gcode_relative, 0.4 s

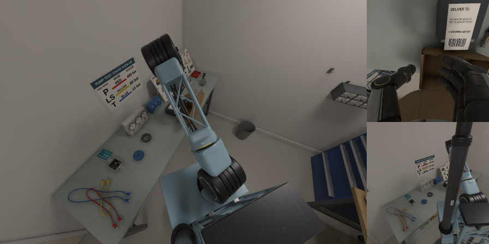R 725 -76 150, -4 -2 -100, 68 -74 -1, 59, tips 0 -42 176, 30 41 178, 0 41 178, -30 41 178. Base. Camera 8 175 988, 56 -23 -80, -38 -93 0

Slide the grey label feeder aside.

G91 G1 X96.9 Y16.7 Z-5.0 A0.8 B-1.1 C2.5 S95.0
M100 (thumb) 0.0 -14.6 0.1
M100 (index) 0.0 13.3 0.1
M100 (middle) 0.0 13.3 0.1
M100 (ring) 0.0 13.5 0.1
